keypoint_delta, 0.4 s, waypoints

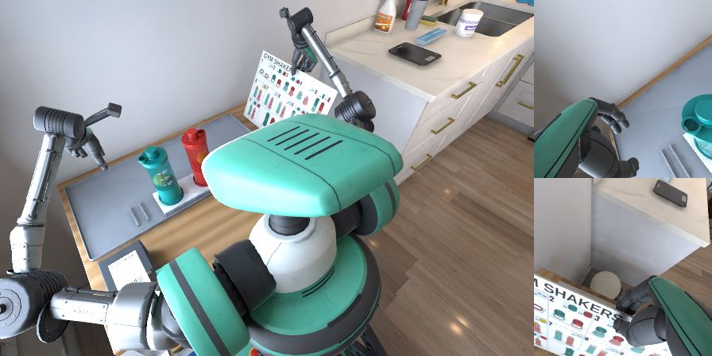R 99 523 995, -37 93 3, 78 29 55, 0, tips 15 42 124, 24 55 125, 6 55 125, -10 40 64, -22 40 57. L -464 516 524, 0 100 0, 61 0 -79, 44, tips 15 -17 124, 24 -77 125, 6 -76 125, -10 -40 66, -22 -39 60. Base. Camera 786, -1 75 66, 100 2 0

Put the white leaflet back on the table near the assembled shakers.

R442468454531511524540504530t502520492i497489496m499490495r500500496l501500497 L500500499502500497497500504t500499500i500500500m500499500r500500500l500500500 B500500500
